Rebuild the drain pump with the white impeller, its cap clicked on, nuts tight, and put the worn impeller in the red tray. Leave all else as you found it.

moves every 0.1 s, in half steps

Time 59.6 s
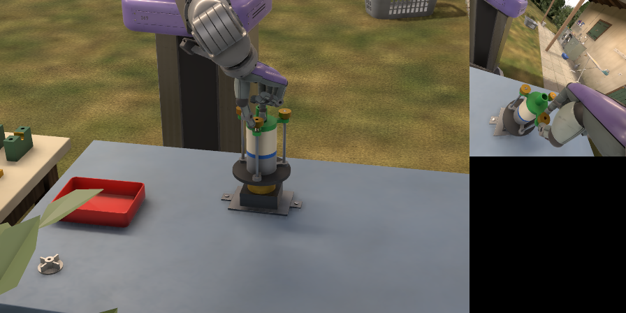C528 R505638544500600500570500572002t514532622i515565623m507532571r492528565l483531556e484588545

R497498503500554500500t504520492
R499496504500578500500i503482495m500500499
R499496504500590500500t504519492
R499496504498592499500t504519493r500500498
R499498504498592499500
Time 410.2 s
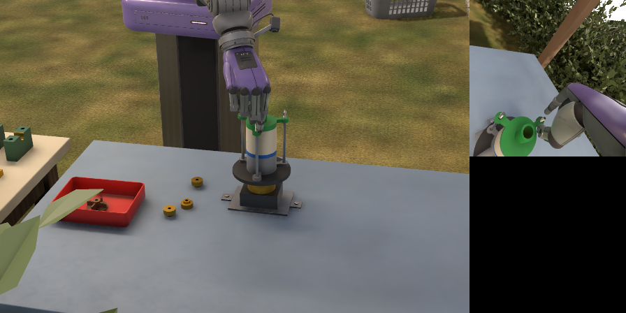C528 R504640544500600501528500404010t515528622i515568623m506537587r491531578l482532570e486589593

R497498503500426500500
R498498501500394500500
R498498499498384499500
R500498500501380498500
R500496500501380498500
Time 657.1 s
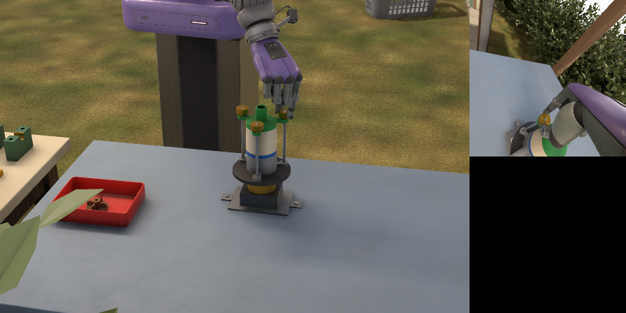C528 R519640557500600500540500408000t510533621i517563623m507532574r492528568l484530558e493590604

R498498501500552500500t511534481m500500497r500500496l500501499
R496498501500552500500
R496498501500552500500t513534482m500501498l500500499
R498498501500552500500
R498498501500552500500m500501498r500501497
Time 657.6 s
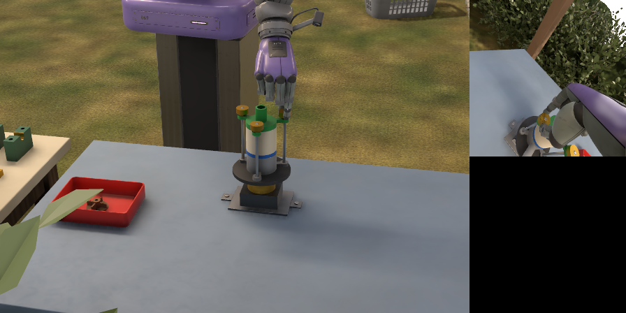C528 R518640557501600500501500400000t511532621i517563623m507532571r492528565l483531557e503590608

R498498501499552502500
R498498501502552501500t513535481i506464484
R498498501502550501500
R498498501500550500500
R498498501500552500500
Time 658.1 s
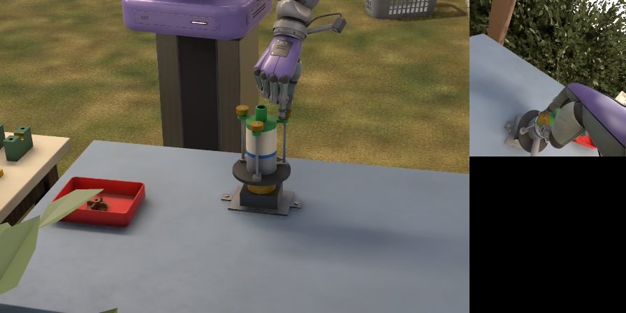C528 R518640557501600499453500412001t512532622i516563622m507533570r492529564l483531556e514590606

R498498501500552500500
R499498502499552502500
R499498502499542502500
R498498501502522501500t514536480i507465485
hold
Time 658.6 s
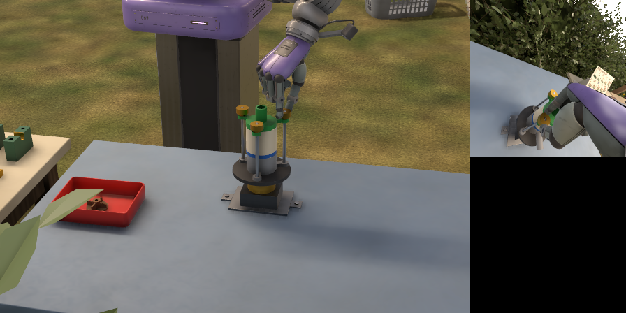C528 R518640557500600500428500431001t511532621i516563622m507533570r492529564l483531556e522590601

hold
hold
R498498501500490500500t509520493i502481495r500500499
R498498501500478500500t499500500i499500500r500500501
R498498501500472500500t500499500i500501500r499500500
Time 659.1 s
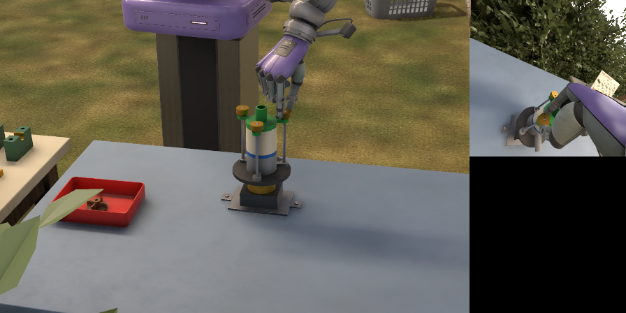C528 R518640557500600500435500424003t511530622i516564622m507533570r492529564l483531556e521590602

R499498502500472500500r500500499
Rt500500499i500501500r500500499
Ri500501500
R498498501501498498500t500496499i500504500m500500501r500500501l500500501
Rt503492500i500508500m500502505r499501505l500500505
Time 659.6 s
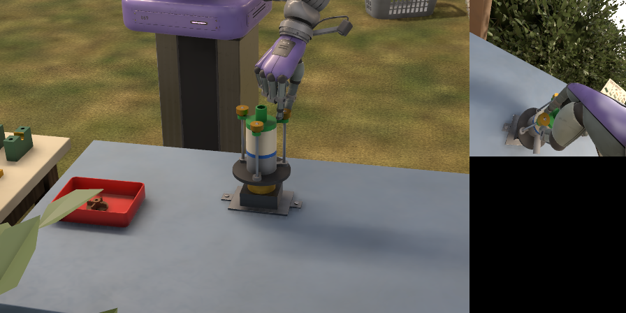C528 R518640557500600500443500418008t511528621i516567623m507533571r492529565l483531557e518590604

Rt503494500m500501510r499501506l500499507
Rt503497501i499503500m500502512l500501507
Rt502501501i499499500r500500506l500501505
Rm500501503r500500505
Rt501501500m499501503r500501504l500500505
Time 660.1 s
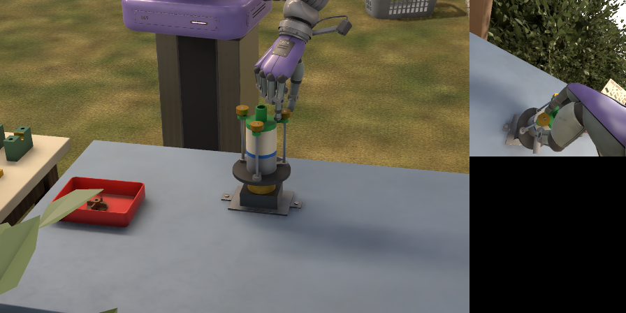C528 R518640557500600500443500418014t514524622i515571623m507535583r492530575l482531565e517590604

R499488502m499501503r500502504l500501506
R499468502
R495456503498494499500m500501502l500501502
R487456503498484499500l500501501
R471468507500470500500l500501501
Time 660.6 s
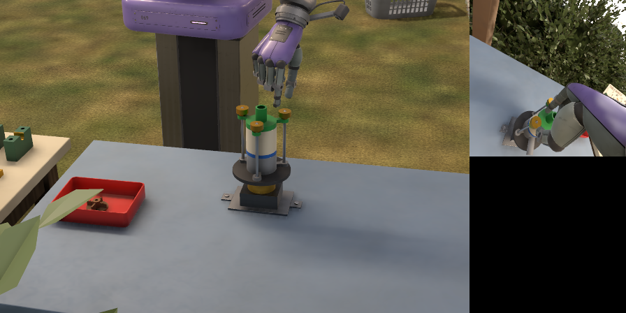C528 R517632558500600500450500414015t515524622i515571623m506536586r492532578l482532570e515584605

R454476510500452500500
R438486516500440500500
R429496518500432500500
R431504517500434500500
R442514513498442499500
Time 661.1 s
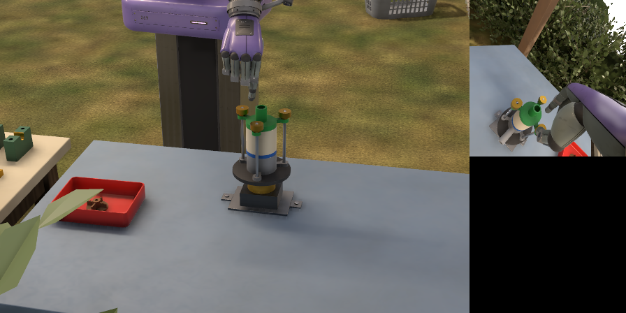C528 R501631561500600500501500400015t515524622i515571623m506536586r492532578l482532570e491582612

R462524510498460499500
R480534505500478500500
R493536502
R498532501500498500500
R499522504
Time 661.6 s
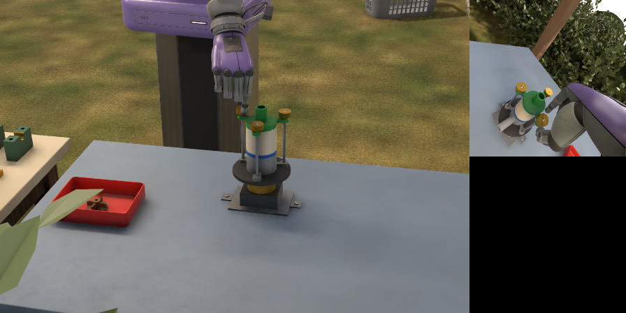C528 R498639562500600500516500401015t515524622i515571623m506536586r492532578l482532570e482589613

hold
R499502502
hold
hold
R498498501
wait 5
Rt500503500i500497500
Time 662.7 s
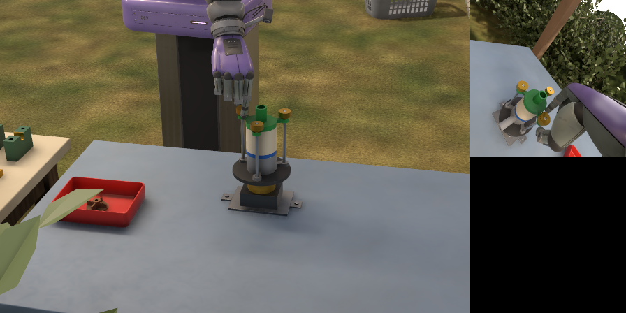C528 R498640562500600500515500401015t515524622i515571623m506536586r492532578l482532570e482590613

Rt500505500i500495500
Ri500495500
Rt500504500i501494499
Rt500504500i501495499
Rt500504500i500501500
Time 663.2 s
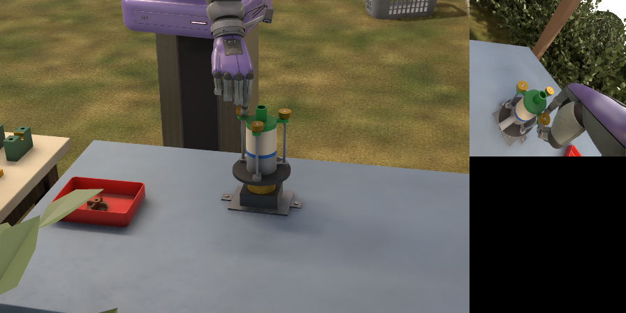C528 R498640562500600500515500401006t515530622i515566622m506536586r492532578l482532570e482590613

Rt500505498i500497499
Rt502519493i503482496m500499497r500499496l501499498
Rt504530485i506468488m500498496l501499496
Rt505533483i507465486m500498496r500499496l502499496
R499496502500502500500t504533483i506465485m500498496r500499496l502499496
R498496501500508500500m500498496r500499496l501499496
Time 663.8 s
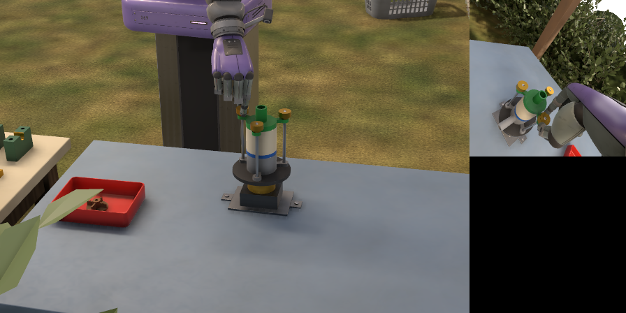C528 R498640562500600500515500401002t515532621i516564622m506534582r492531574l483531566e483590613

R498498501500520500500m500499496r500499496l501499496
R499498502500536500500m501499496r500499496l501499496
R499498502500548500500t505533483m501499496r500499496l501500496
R498496501500552500500i505465485m500499496r500499496
R498498501500550500500t509533483m500499496r500499496
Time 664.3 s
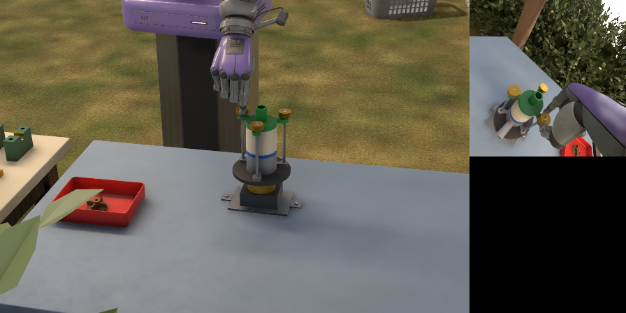C528 R498640562501600500483500401000t511533621i517563623m507532576r492529569l484530559e490590614

R498498501500550500500m500499496r500499496l500501498
R498496501500552500500
R496498501499552502500t513533482m500500497r500500497
R498498501501552502500
R497498503502552501500
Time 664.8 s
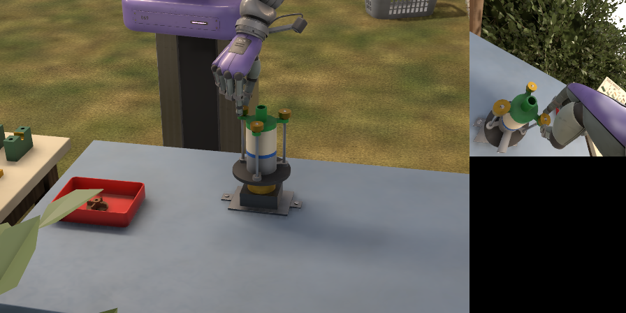C528 R498640562500600499442499418000t510532621i518563622m507532571r492528565l483531557e500590610

R497498503500552500500t514534482i504467486m500501499r499501498
R497498503500552500500
R498498501502544501500
R498496501502532501500t515534482r500500498
R498498501500522500500
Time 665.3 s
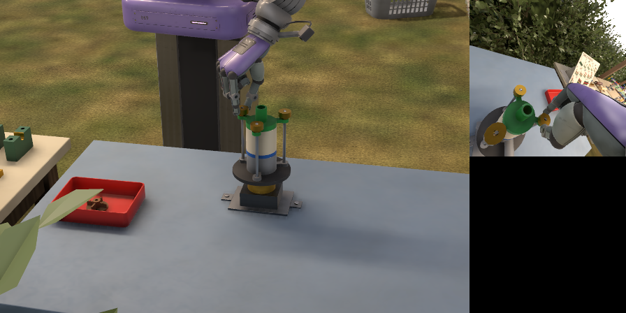C528 R498640562500600500415500447000t510532621i518563622m507533570r492529565l483531557e508590603

R497498503500518500500t516535481
R497498503500518500500
R500498500500494500500
Rt517535481i505467486
R498498501
